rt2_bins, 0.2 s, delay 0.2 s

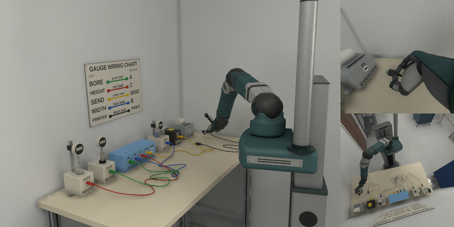R 453 -657 48, 73 -23 -64, -30 -95 0, 4, tips 18 32 107, 18 59 109, 6 44 63. Base. Camera 9 1314 626, 32 -92 -22, -95 -32 -3

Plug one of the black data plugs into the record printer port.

0 139 123 138 128 132 133 255 128 128 128 128 128 128 128 128 128 128 128 128
